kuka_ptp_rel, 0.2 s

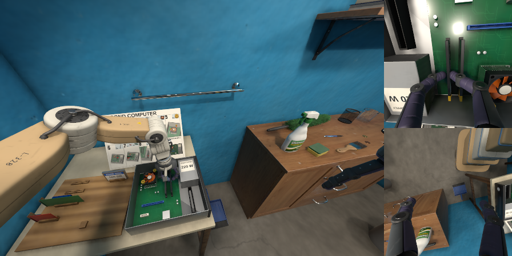R joints 158 50 -133 122 -81 39 59, 300 -365 1109, 0 0 -100, 0 100 0, 126, tips 0 -74 146, 0 74 147. L joints 89 13 -113 76 -63 4 82, 439 151 823, 2 -7 -100, -30 95 -7, 5, tips 0 11 145, 0 -11 147. Torso joints 512. Base. Camera 107 8 1395, 79 9 -61, 11 -99 0

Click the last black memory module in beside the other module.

R: PTP_REL {A1 0.04, A2 0.00, A3 0.05, A4 0.08, A5 0.00, A6 0.03, A7 0.09}
L: PTP_REL {A1 0.51, A2 0.47, A3 0.34, A4 0.99, A5 -0.47, A6 -0.03, A7 0.40}
L: GRIP(8.7)
